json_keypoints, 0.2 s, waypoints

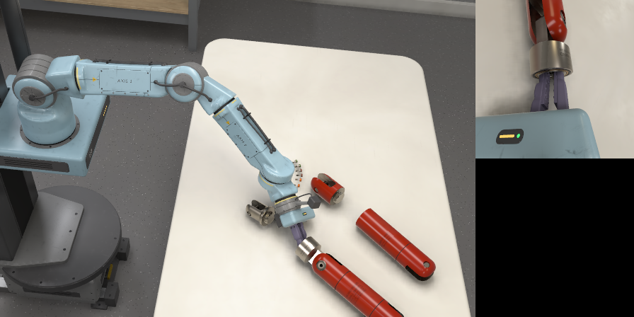R 795 -308 35, 43 -77 -48, -59 -64 50, 8. Base. Camera 627 -1206 1317, -1 67 -74, 99 8 6
{"arm": {"points": [743.4, -215.9, 92.4, 803.4, -298.8, 28.1, 786.8, -316.9, 42.2]}, "base": [0.0, 0.0, 0.000]}

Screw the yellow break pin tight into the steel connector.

{"arm": {"points": [744.9, -217.6, 91.4, 805.3, -300.1, 26.8, 788.0, -318.9, 41.5]}}
